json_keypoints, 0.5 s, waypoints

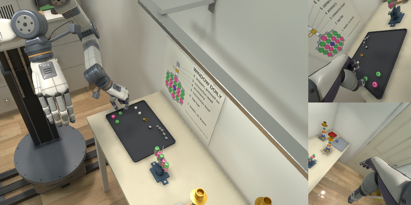R 618 90 494, 0 0 -100, 100 0 0, 96, tips 15 -12 123, 21 106 124, 4 106 125, -13 107 122, -28 104 102. L 346 366 64, 0 0 -100, -50 -87 0, 12, tips 15 -28 124, 15 -67 126, 7 -43 74, -10 -40 66, -21 -39 60. Camera 1181 33 1095, -57 35 -74, 47 88 6
{"right": {"points": [617.6, 90.3, 614.5, 559.6, 90.4, 494.5, 675.6, 90.4, 494.5], "thumb": [14.9, -12.0, 123.1], "index": [21.1, 105.6, 124.2], "middle": [3.9, 106.3, 125.3], "ring": [-12.6, 106.7, 121.6], "little": [-28.1, 104.3, 102.2]}, "left": {"points": [345.1, 365.4, 183.7, 337.7, 351.7, 63.6, 353.7, 379.7, 63.8], "thumb": [14.8, -27.6, 124.3], "index": [15.1, -66.6, 125.7], "middle": [6.5, -43.2, 74.4], "ring": [-9.7, -40.4, 65.8], "little": [-21.5, -38.8, 59.6]}}

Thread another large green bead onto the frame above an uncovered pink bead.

{"right": {"points": [618.3, 90.5, 614.2, 560.3, 90.6, 494.2, 676.3, 90.6, 494.1]}, "left": {"points": [338.8, 366.1, 166.2, 330.7, 351.6, 46.3, 346.4, 379.7, 46.2], "thumb": [14.8, -27.7, 124.3], "index": [15.4, -65.8, 125.7], "middle": [6.4, -43.3, 74.6], "ring": [-9.7, -41.2, 65.5], "little": [-21.3, -38.7, 59.6]}}
